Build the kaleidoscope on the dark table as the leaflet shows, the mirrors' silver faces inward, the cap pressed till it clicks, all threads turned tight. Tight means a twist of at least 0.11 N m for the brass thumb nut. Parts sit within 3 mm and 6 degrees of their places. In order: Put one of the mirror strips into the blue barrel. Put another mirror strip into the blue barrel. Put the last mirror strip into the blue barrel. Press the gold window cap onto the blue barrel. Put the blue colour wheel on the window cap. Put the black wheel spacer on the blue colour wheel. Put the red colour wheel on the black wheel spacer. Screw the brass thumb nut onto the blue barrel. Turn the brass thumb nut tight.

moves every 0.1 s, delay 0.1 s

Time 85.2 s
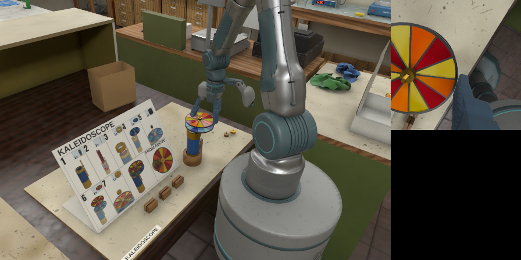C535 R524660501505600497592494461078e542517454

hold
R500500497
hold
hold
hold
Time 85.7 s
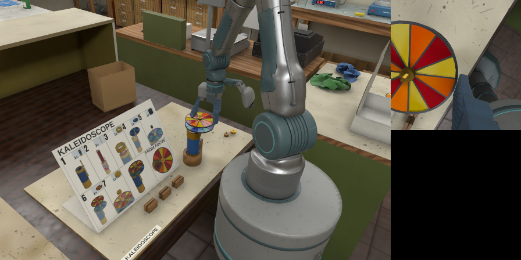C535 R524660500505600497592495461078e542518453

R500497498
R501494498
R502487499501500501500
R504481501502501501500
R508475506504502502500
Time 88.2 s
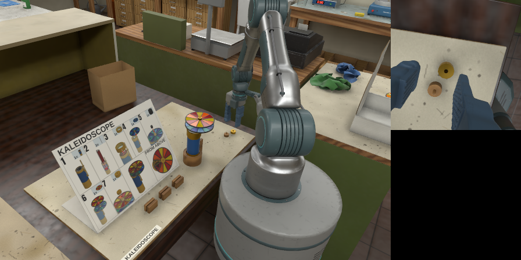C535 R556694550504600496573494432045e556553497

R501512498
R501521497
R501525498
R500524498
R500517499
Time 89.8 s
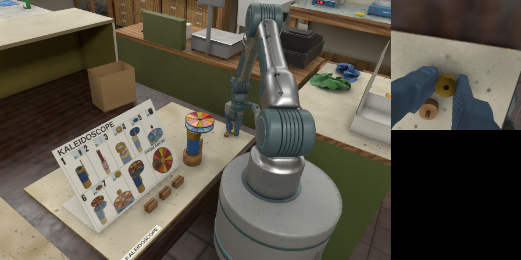C535 R556707549505600496573494432023e555562503

hold
R500498499
R499493499500499501500
R499483499502497501500
R498472497504495501500
R495459495508492501500
R492451493510489502500
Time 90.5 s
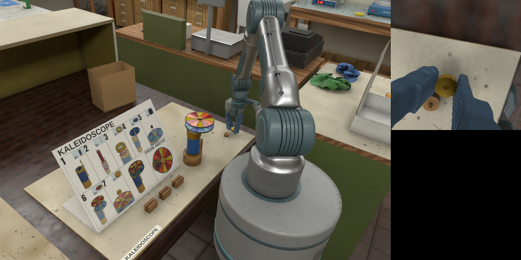C535 R556702549504600499575496434023e556557500

R487445489511486502500
R483443485511484502500
R478444480509483501500
R474447475506483500500
R469453470502483499500
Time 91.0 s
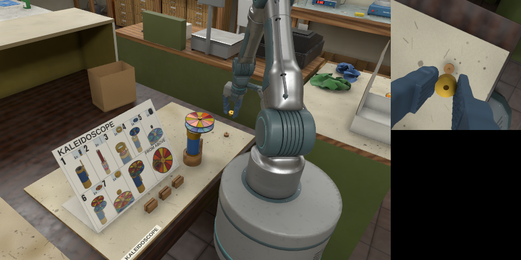C535 R549675543499598518589509456023e554532479

R466457467500483498500
R464463463497483498500
R462468460494483497500
R460477457491483495500
R459485457490483494500
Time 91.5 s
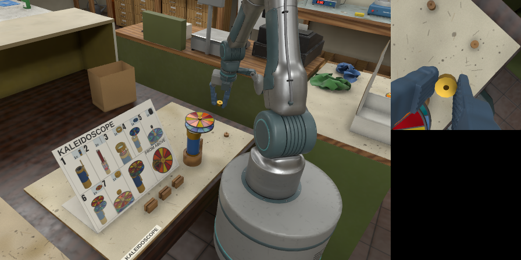C535 R532654526497599517599505485023e549518457

R463494461490485494500
R469500467491488495500
R479504476493491497500
R487505484495494498500
R494504492
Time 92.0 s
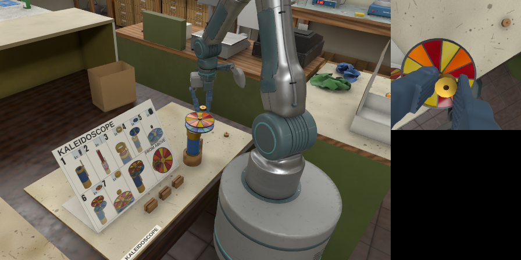C535 R515652508505600503599495509023e540516450

hold
R500499499
hold
hold
R500500499
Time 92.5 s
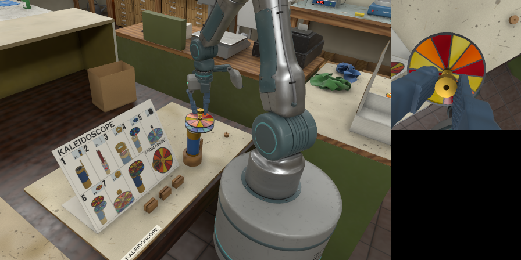C535 R513653506506600500599494511023e539517451

R500501499
R500503499
R501504499
R501504499
R501504499
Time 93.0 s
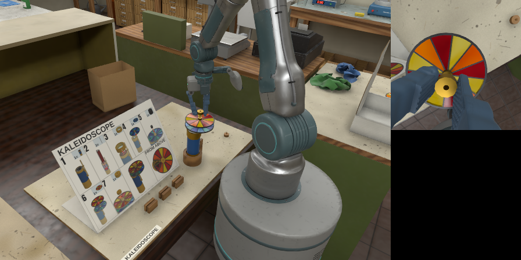C535 R513655506506600500599494511023e539518452

R500504499
R500504499
R500503499
hold
hold
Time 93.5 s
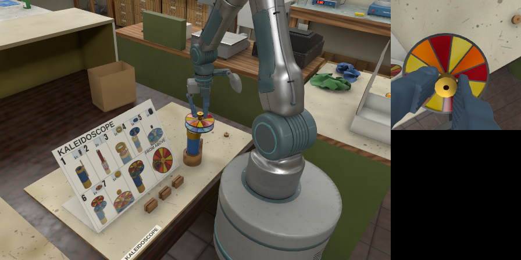C535 R513657507506600500599494511023e538519454

hold
hold
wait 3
R500499497501512500500
R500499496501526501500
R500499494500542501500
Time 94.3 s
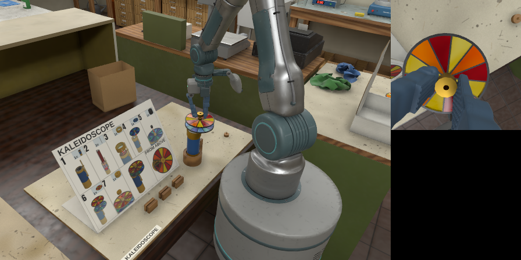C535 R513657506506600500600494506023e538519454

R499499493500553502500
R497499493501559502500
R496499494501560502500
R495499495501561502500
R495499496502561502500
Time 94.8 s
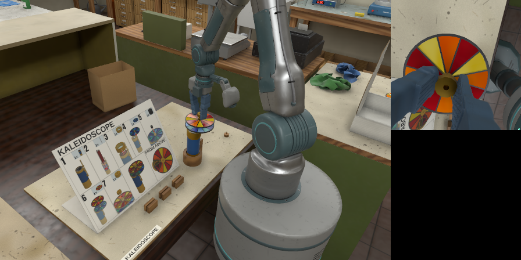C535 R512657504502600499565498424023e538518453

R494499497502561501500
R494499498501560500500
R494499500500560500500
R495499501500558500500
R496499501500545500500
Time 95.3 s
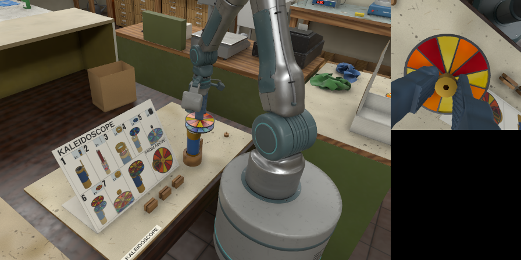C535 R509657503500600500464500407023e538518452

R498499501500530500500
R499499500500522500500
R499499500500520500500
R499499500500520500500
R499499501500523500500
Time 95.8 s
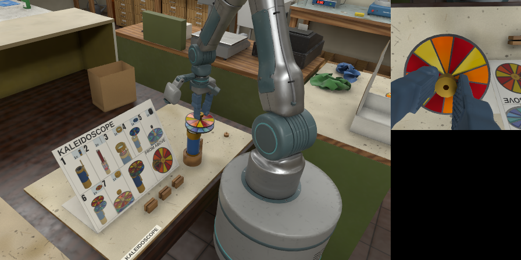C535 R508657504500600500418499442023e537518453

R499499502500536500500
R499499503500548500500
R500499503500543499500
R500499502500530499500
R501499501500522500500
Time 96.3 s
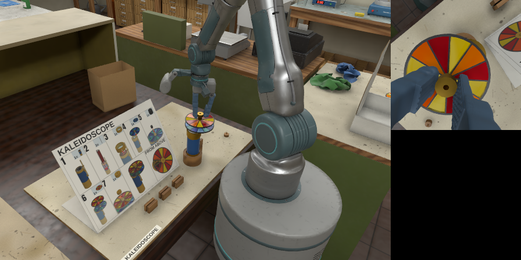C535 R507657506499600500400499503023e537519454

R501499500500520500500
R501499500500520500500
R501499501500522499500
R502499502500536499500
R503499503500551499500
